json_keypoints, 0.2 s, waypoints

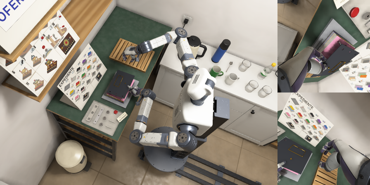R 506 -337 293, 0 -1 -100, 97 -22 0, 30, tips 15 24 124, 24 69 125, 6 69 126, -10 41 66, -21 39 59. L 471 -214 110, 86 -51 -6, 10 5 99, 0, tips 15 -40 124, 23 -52 126, 6 -51 125, -10 -42 56, -22 -41 51. Camera 398 645 1703, -1 -46 -89, -98 -17 10
{"right": {"points": [505.4, -335.8, 412.6, 481.3, -331.0, 292.5, 530.3, -342.2, 292.7], "thumb": [14.7, 24.1, 124.0], "index": [23.8, 69.3, 125.4], "middle": [6.1, 69.4, 125.5], "ring": [-9.6, 40.5, 65.5], "little": [-20.9, 38.7, 59.3]}, "left": {"points": [368.7, -152.4, 117.3, 472.4, -213.5, 120.3, 470.4, -214.6, 100.4], "thumb": [15.0, -40.1, 123.8], "index": [23.5, -51.6, 125.7], "middle": [6.0, -51.3, 125.1], "ring": [-10.4, -41.8, 56.1], "little": [-21.8, -41.5, 51.3]}}

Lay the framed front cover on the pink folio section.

{"right": {"points": [505.6, -334.8, 412.5, 481.1, -329.7, 292.4, 530.3, -341.0, 292.5], "thumb": [14.7, 23.9, 124.0], "index": [23.5, 69.9, 125.2], "ring": [-9.7, 40.7, 65.0], "little": [-20.7, 38.6, 59.2]}, "left": {"points": [369.2, -152.0, 115.2, 472.7, -213.5, 118.8, 470.7, -214.6, 98.4], "thumb": [21.3, -80.7, 98.4], "index": [17.4, -28.5, 113.6], "middle": [4.5, -30.8, 111.5], "ring": [-10.6, -42.0, 55.7], "little": [-21.1, -40.6, 52.0]}}
